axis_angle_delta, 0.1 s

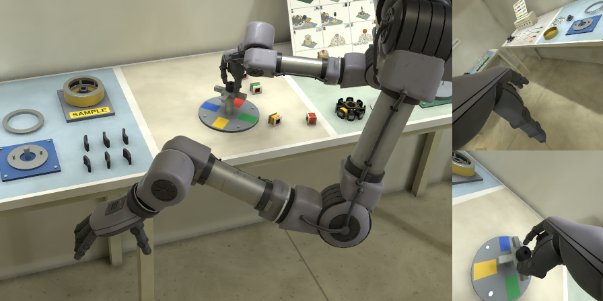R 383 -389 104, 0 0 -100, 53 -85 0, 24, tips 15 19 124, 23 73 125, 5 43 74, -11 40 66, -27 38 59. L 518 346 188, 0 0 -100, -100 0 0, 96, tips 15 12 123, 26 -105 124, 5 -106 125, -16 -106 122, -40 -102 103. Base. Camera 248 1218 1131, 7 -78 -62, -99 -13 5

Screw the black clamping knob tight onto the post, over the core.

right position: 0.0 0.0 0.0; rotation: -0.34 0.37 0.87 0.1; gripper: 2.2; thumb: 0.0 0.2 0.0; index: 0.0 -0.2 0.0; middle: 0.0 0.0 -0.1; ring: 0.0 0.0 -0.1; little: 0.0 0.0 0.0
left position: 0.0 0.0 0.0
base: 0.0 0.0 0.0
